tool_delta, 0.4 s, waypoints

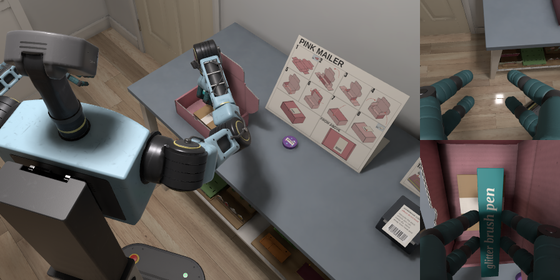R -30 1061 989, 7 100 5, 75 -9 66, 22, tips 19 -19 130, 19 19 131, -19 19 130, -19 -19 130. L -496 1014 1074, 47 81 36, 60 0 -80, 39, tips 19 28 131, 19 -28 131, -19 -28 131, -19 28 131. Base. Camera 1981, -3 80 60, 100 4 0

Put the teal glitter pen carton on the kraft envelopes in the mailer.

R506499521499501500485t500505498i500491497m500492497r500507498 L500500500500500500501t500500500i500500500m500500500r500500500 B500500500
